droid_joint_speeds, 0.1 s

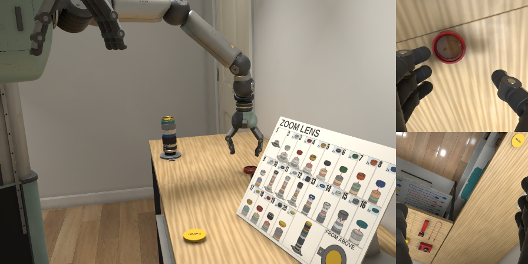R joints 135 -2 -115 82 -71 48 81, 515 45 1348, 0 0 -100, 0 100 0, 126, tips 0 -75 145, 23 74 147, 0 74 147, -23 74 147. L joints 25 93 -77 68 -41 20 115, 228 758 931, 0 -1 -100, -76 -65 0, 70, tips 0 45 145, 23 -43 147, 0 -43 146, -23 -43 146. Torso joints 921. Base. Camera 1231 -270 1363, -75 61 -24, 64 77 -5

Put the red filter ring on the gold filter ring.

[0.00, 0.01, 0.01, 0.02, 0.00, -0.01, 0.01, 0.00, 0.000, 0.000, 0.000, 0.000, 0.000, 0.000, 0.000, 0.000, 0.000, 0.000, 0.000, 0.000, 0.01, -0.40, 0.09, -0.54, -0.12, 0.04, 0.14, 0.44, 0.000, 0.000, 0.000, 0.000, 0.000, 0.000, 0.000, 0.000, 0.000, 0.000, 0.000, 0.000, 0.001, 0.000, 0.000, 0.00]
